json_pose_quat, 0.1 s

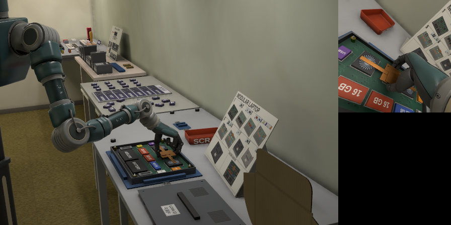R 368 -473 34, 0 -2 -100, 69 -72 1, 52, tips 15 7 125, 23 75 125, 6 74 125, -10 43 56, -22 41 51. Base. Camera -1198 -1247 704, 86 42 -28, 43 -90 -4
{"arm": {"position": [0.368, -0.473, 0.034], "rotation": [0.007, 0.927, 0.374, -0.004], "gripper": 0.052, "thumb": [0.015, 0.007, 0.125], "index": [0.023, 0.075, 0.125], "middle": [0.006, 0.074, 0.125], "ring": [-0.010, 0.043, 0.056], "little": [-0.022, 0.041, 0.051]}, "base": [0.000, 0.000, 0.000]}

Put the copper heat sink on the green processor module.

{"arm": {"position": [0.367, -0.473, 0.032], "rotation": [0.003, 0.927, 0.374, -0.007], "gripper": 0.056, "thumb": [0.014, 0.005, 0.125], "index": [0.024, 0.077, 0.125], "middle": [0.006, 0.077, 0.125], "ring": [-0.010, 0.042, 0.056], "little": [-0.021, 0.041, 0.052]}}
